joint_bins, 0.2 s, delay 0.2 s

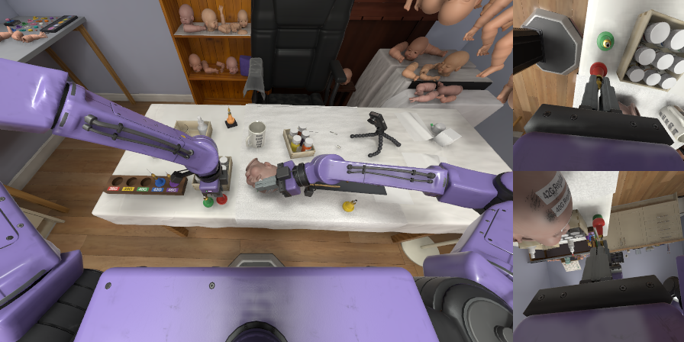R joints 91 61 70 130 -50 -26 -47, 371 -13 156, 0 86 -50, -100 1 0, 0. L joints 147 16 29 130 -40 -42 -14, 367 129 122, 0 0 -100, 100 3 0, 10. Torso joints 700. Base. Head 0 58. Camera 119 -1 652, 53 0 -85, 0 -100 0

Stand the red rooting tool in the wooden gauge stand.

140 101 117 122 110 149 150 0 154 131 99 128 150 122 161 0 128 128 128 128 128 128
